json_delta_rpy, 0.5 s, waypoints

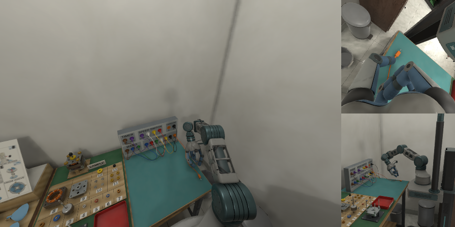R 401 -236 67, -63 9 -77, 13 99 0, 21, tips 0 -22 158, -23 0 94, 0 18 158, 17 0 122. Base. Camera 23 126 762, 79 -35 -51, -41 -91 0

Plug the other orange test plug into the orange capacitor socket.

{"arm": {"position": {"x": -41.2, "y": 4.4, "z": -46.3}, "rotation": {"roll": 0.8, "pitch": 5.0, "yaw": -1.6}, "index": {"index_x": -0.9, "index_y": 0.0, "index_z": 4.7}, "middle": {"middle_x": 0.0, "middle_y": 0.8, "middle_z": -0.8}, "ring": {"ring_x": 7.1, "ring_y": 0.0, "ring_z": -13.8}}}
